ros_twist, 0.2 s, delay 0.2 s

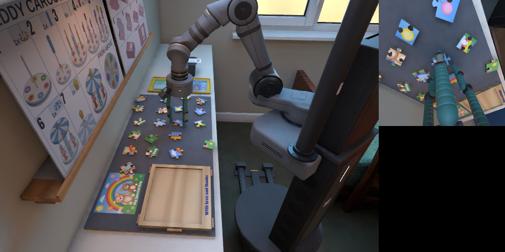R 381 344 35, 0 1 -100, -55 -84 -1, 58. Base. Camera -301 779 633, 64 -46 -61, -58 -82 1

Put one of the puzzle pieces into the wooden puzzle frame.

twist: {linear: {x: 0.001, y: -0.002, z: -0.006}, angular: {x: 0.00, y: 0.00, z: 0.00}}
gripper: {position: 0.058}
cmd_vel: {linear: {x: 0.000, y: 0.000}, angular: {z: 0.00}}
